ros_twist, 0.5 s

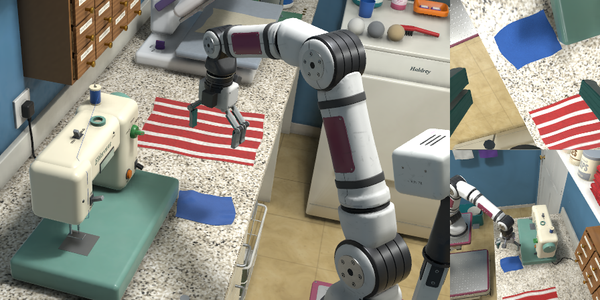R 650 -351 1126, -1 0 -100, 93 -36 -1, 120. Camera 387 1040 2011, 14 -83 -55, -97 -22 8

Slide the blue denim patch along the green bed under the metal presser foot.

twist: {linear: {x: 0.001, y: -0.044, z: -0.136}, angular: {x: 0.01, y: 0.00, z: 0.69}}
gripper: {position: 0.120}
